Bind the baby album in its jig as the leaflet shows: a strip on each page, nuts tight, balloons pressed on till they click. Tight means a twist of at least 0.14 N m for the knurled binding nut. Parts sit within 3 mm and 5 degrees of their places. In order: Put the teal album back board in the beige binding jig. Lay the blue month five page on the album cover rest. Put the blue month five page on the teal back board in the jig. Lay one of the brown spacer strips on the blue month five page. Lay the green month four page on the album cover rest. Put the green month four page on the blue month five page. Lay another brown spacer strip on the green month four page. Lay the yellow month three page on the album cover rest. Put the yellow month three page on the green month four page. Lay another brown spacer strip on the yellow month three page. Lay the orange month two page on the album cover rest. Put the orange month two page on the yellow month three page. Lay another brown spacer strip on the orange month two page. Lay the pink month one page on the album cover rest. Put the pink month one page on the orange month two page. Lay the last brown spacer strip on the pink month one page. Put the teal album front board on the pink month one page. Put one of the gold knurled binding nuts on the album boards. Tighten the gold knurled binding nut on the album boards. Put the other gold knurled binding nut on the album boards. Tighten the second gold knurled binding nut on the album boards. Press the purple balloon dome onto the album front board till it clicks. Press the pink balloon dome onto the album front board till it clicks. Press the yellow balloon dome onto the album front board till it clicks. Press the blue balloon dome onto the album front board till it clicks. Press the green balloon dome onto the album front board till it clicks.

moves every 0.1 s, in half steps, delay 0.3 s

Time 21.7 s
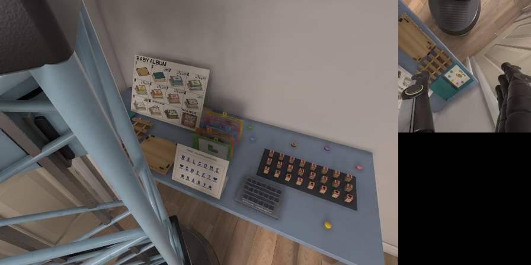C546 R369615384500600500406500466152t500408676i530590678m500590678r470590678e376431388

hold
B500500497
B500500489
B500500477
R502500502 B500500466
B500500456
R502500500 B500500447
R502500500 B500500439
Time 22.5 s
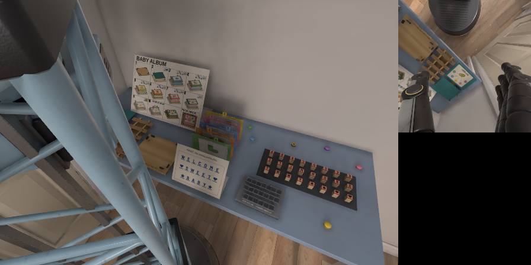C546 R375615389500600501404500472152t500408676i530590678m500590678r470590678e382431392

B500500433
B500500428
B500500426
B500500425
B500500427
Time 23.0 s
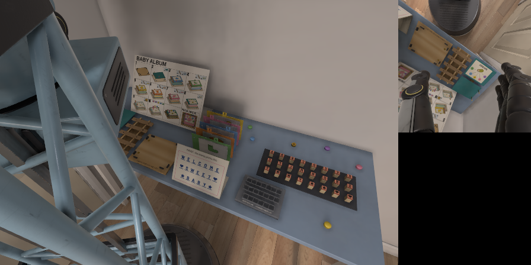C546 R399615401500600500400500494152t500408676i530590678m500590678r470590678e406431403

B500500430
B500500435
B500500441
B500500449
B500500459
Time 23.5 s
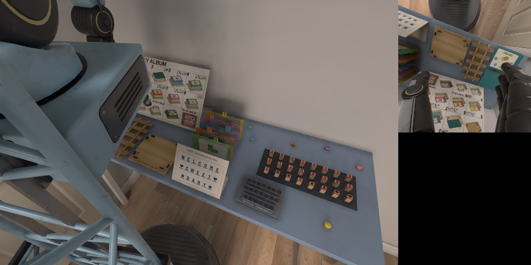C546 R429615408500600500402500521152t500408676i530590678m500590678r470590678e437431408

B500500470
B500500481
R498500500 B499500492
B491500498
R498498500 B476500501
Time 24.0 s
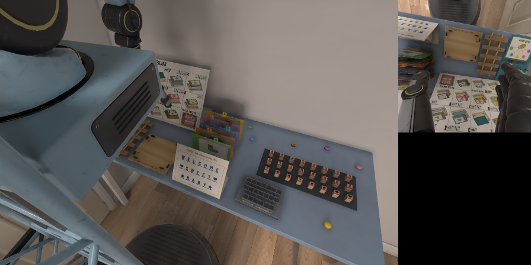C546 R445615409500600500406500534152t500408676i530590678m500590678r470590678e453431407

B461500501
R497496492 B452500501
B449500501
B453500501
B463500500
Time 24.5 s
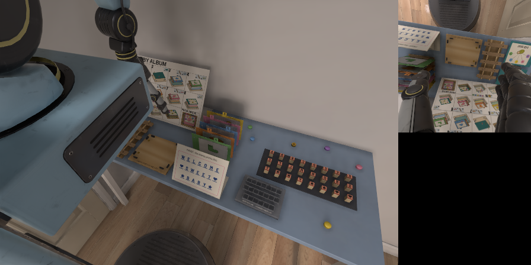C546 R440615394500600500406500534152t500408676i530590678m500590678r470590678e447431393

B478500500
hold
hold
hold
hold
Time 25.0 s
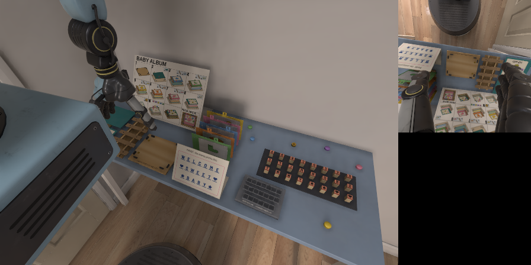C546 R434615379500600501406500534152t500408676i530590678m500590678r470590678e442431378

hold
hold
hold
hold
hold
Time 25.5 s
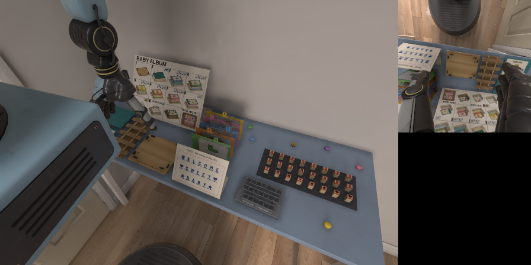C546 R434615380500600500406500534152t500408676i530590678m500590678r470590678e442431378

R485486522500488500500t500503500i500497500m500497500r500497500
R470474544500476500500t500505500i500495500m500495500r500495500
R456464558500470500500
R453462564500466500500t500504500i500496500m500496500r500496500
R451458574500462500500t500503500i500496500m500496500r500496500
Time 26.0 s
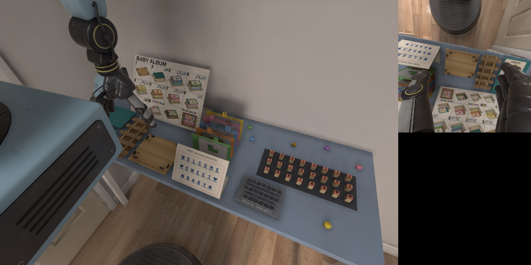C546 R432613384500600501403500526152t500411676i530587678m500587678r470587678e435428377

R444452583500458498500t500503500
R437446590500454498500t500501500i500501500m500501500r500501500
R433444592500452498500t500507502i500497501m500497501r500497501
R437446592500452500500t500500499i500499499m500499499r500499499
R437446592500452500500t500502500i500499500m500499500r500499500
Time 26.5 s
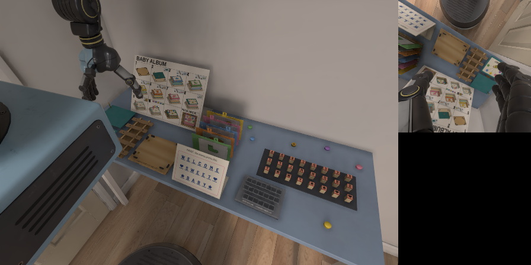C546 R417600405500600500401500489143t500416676i530582679m500582679r470582679e413422369

R437446594500452500500t500508502i500497501m500497501r500497501
R435446594500452500500t500499500i500501500m500501500r500501500
R435446592500452500500t500498499
R435446592500452500500
R437446592502452500500
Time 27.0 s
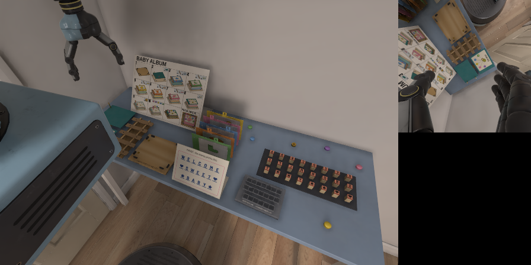C546 R399585430500600500416500446135t500421678i530579679m500579679r470579679e406421366

R435446592502452502500e495522520
R442452583500456502500
R455462566500466500500
R472476545502478500500
R487488520
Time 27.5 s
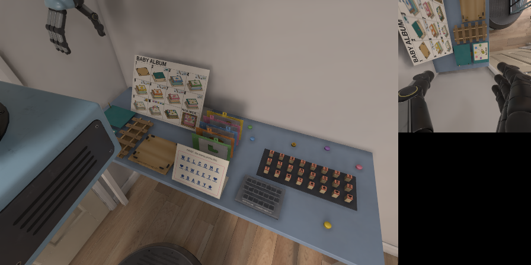C546 R382571454500600499448499415140t500417676i530581679m500581679r470581679e405426370

hold
hold
hold
hold
R500504498e500504498
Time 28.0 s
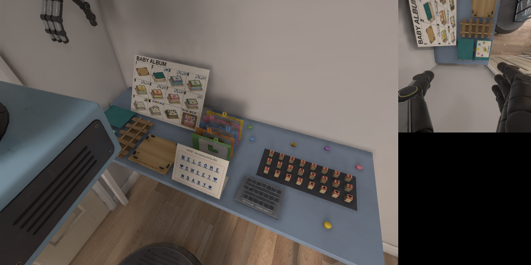C546 R378568460500600500456500410141t500417676i530581679m500581679r470581679e404428372

R500512498e500512498
R500520500e500520500
R500524500e500526500
R502532500e500532500
R502538500e500538500
R500544500e500542502
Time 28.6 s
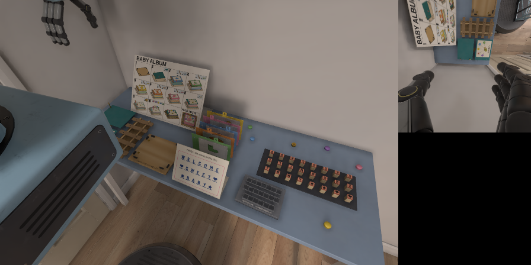C546 R378571460500600500456500410141t500417676i530581679m500581679r470581679e404432372

R500550500e499546504
R500548498e500544502
R500544498e500544500
R500544498e500544500
R500542500e500544500
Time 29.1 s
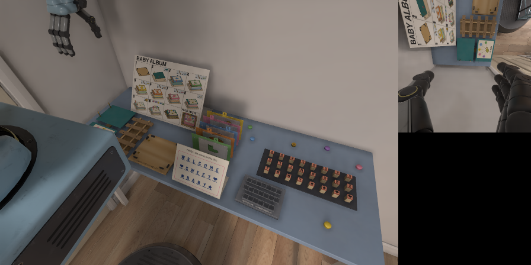C546 R378583460500600500456500410141t500417676i530581679m500581679r470581679e404443373

R502542500e500542500
R502542500e500542500
R500540498e500542500
R500540500e500542500
R500540500e500540500
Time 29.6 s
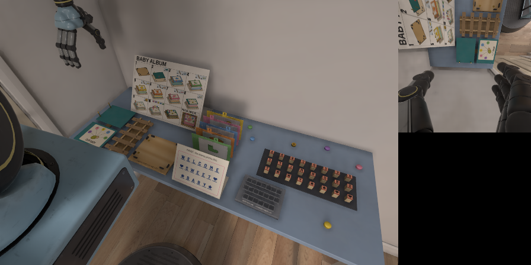C546 R378595460500600500456500410141t500417676i530581679m500581679r470581679e404455373

R500538500e500540500
R500542500e500542500
R500542500e500542500
R500540498e500540500
R502538498e500540498
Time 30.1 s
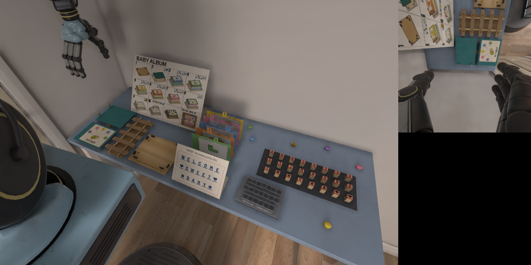C546 R378605460500600500456500410141t500417676i530581679m500581679r470581679e404466373

R502542498e500544500
R500542500e500544500
R500544500e500544502
R500542500e500542500
R500540500e500542500
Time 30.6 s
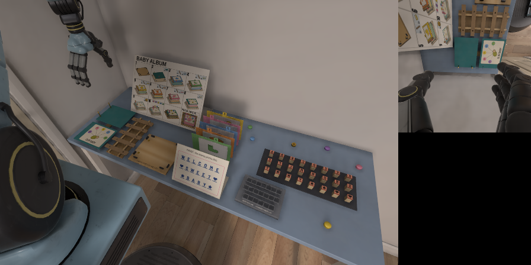C546 R378617460500600500456500410141t500417676i530581679m500581679r470581679e404478372

R500540500e500542500
R500544500e500544500
R502546500e500544500
R502540500e500542500
R500538498e500540498
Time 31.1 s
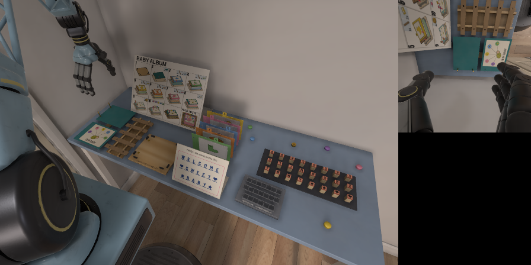C546 R378628460500600500456500410141t500417676i530581679m500581679r470581679e404489373

R500542498e500542500
R500544500e500542500
R500542500e500542500
R500540500e500542500
R500540500e500542500
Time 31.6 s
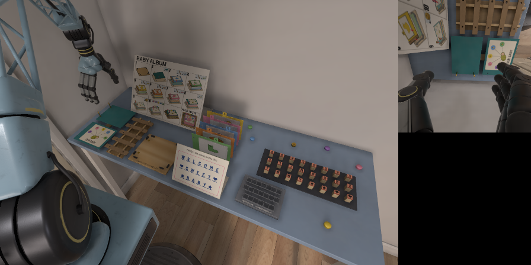C546 R378640460500600500456500410141t500417676i530581679m500581679r470581679e404500372

R500542500e500542500
R500542500e500542500
R500540500e500542500
R502536500e500540498
R502530498e501536496
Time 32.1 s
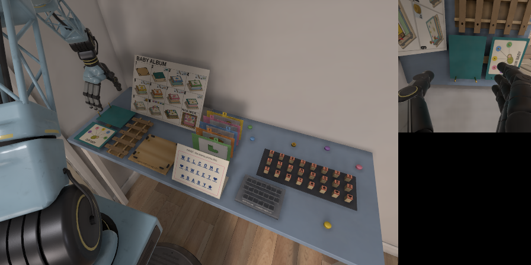C546 R378651460500600500456500410141t500417676i530581679m500581679r470581679e404512373

R500522498e501528496
R500516500e500518498
R500510500e500510500
R500504500
hold
